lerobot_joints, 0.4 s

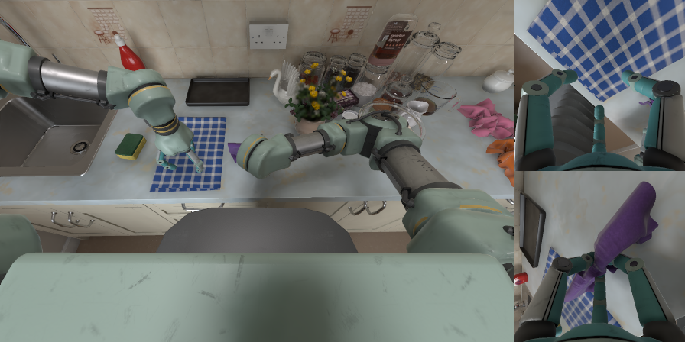R joints 68 14 -94 123 78 -133 -26, 462 -4 972, 63 0 -78, -78 5 -63, 3, tips 0 -10 146, 8 5 145, -8 6 146. L joints 106 44 -123 125 -114 78 50, 403 212 999, 0 0 -100, 99 -10 0, 73, tips 0 45 146, 39 -22 146, -39 -22 147. Torso joints 464. Base. Head 0 60. Camera 93 2 1483, 50 0 -87, 0 -100 0
{"right_j1.pos": 67.7, "right_j2.pos": 14.0, "right_j3.pos": -94.1, "right_j4.pos": 123.1, "right_j5.pos": 77.7, "right_j6.pos": -133.1, "right_j7.pos": -25.7, "right_grip.pos": 2, "right_thumb_x.pos": 0.0, "right_thumb_y.pos": -10.1, "right_thumb_z.pos": 146.3, "right_index_x.pos": 7.5, "right_index_y.pos": 5.0, "right_index_z.pos": 145.4, "right_middle_x.pos": -8.0, "right_middle_y.pos": 6.1, "right_middle_z.pos": 145.5, "left_j1.pos": 106.3, "left_j2.pos": 44.0, "left_j3.pos": -122.9, "left_j4.pos": 124.5, "left_j5.pos": -114.3, "left_j6.pos": 77.5, "left_j7.pos": 50.0, "left_grip.pos": 52, "left_thumb_x.pos": 0.0, "left_thumb_y.pos": 44.8, "left_thumb_z.pos": 146.4, "left_index_x.pos": 38.7, "left_index_y.pos": -22.1, "left_index_z.pos": 146.3, "left_middle_x.pos": -38.7, "left_middle_y.pos": -22.2, "left_middle_z.pos": 146.6, "t1.pos": 464.0, "forward.pos": 0.0, "left.pos": 0.0, "turn_left.pos": 0.0, "pan.pos": 0.1, "tilt.pos": 60.1}

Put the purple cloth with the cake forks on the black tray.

{"right_j1.pos": 64.6, "right_j2.pos": 13.6, "right_j3.pos": -100.2, "right_j4.pos": 121.5, "right_j5.pos": 59.6, "right_j6.pos": -135.7, "right_j7.pos": -24.2, "right_grip.pos": 1, "right_thumb_x.pos": 0.0, "right_thumb_y.pos": 5.2, "right_thumb_z.pos": 137.7, "right_index_x.pos": -9.5, "right_index_y.pos": -4.9, "right_index_z.pos": 133.8, "right_middle_x.pos": 8.8, "right_middle_y.pos": -5.5, "right_middle_z.pos": 133.8, "left_j1.pos": 106.3, "left_j2.pos": 44.0, "left_j3.pos": -122.9, "left_j4.pos": 124.5, "left_j5.pos": -114.3, "left_j6.pos": 77.5, "left_j7.pos": 50.0, "left_grip.pos": 52, "left_thumb_x.pos": 0.0, "left_thumb_y.pos": 45.4, "left_thumb_z.pos": 146.3, "left_index_x.pos": 38.9, "left_index_y.pos": -22.2, "left_index_z.pos": 146.3, "left_middle_x.pos": -39.0, "left_middle_y.pos": -22.2, "left_middle_z.pos": 146.5, "t1.pos": 464.0, "forward.pos": 0.0, "left.pos": 0.0, "turn_left.pos": 0.0, "pan.pos": 0.1, "tilt.pos": 60.1}
